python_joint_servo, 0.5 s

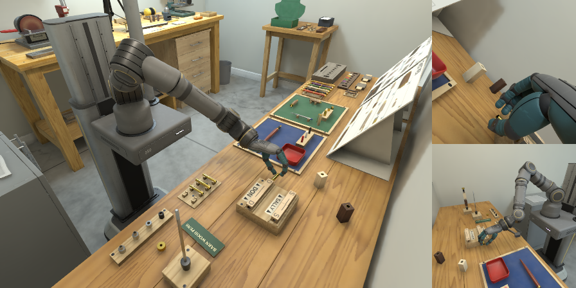R joints 28 51 52 112 30 -51 -57, 607 113 48, 50 -5 -86, 87 4 50, 17, tips 13 25 104, 18 54 105, 3 54 105. Torso joints 506. Base. Camera 807 -415 552, -51 61 -60, 77 63 -1
arm.servo_j([0.496, 0.888, 0.907, 1.951, 0.522, -0.884, -0.989])
arm.gripper.move(0.017)
arm.move_thumb(0.013, 0.025, 0.104)
arm.move_index(0.018, 0.054, 0.105)
arm.move_middle(0.003, 0.054, 0.105)
torso.move(0.506)
base.move(0.000, 0.000, 0.000)

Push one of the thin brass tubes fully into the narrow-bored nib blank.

arm.servo_j([0.417, 0.899, 0.887, 1.854, 0.647, -0.877, -1.075])
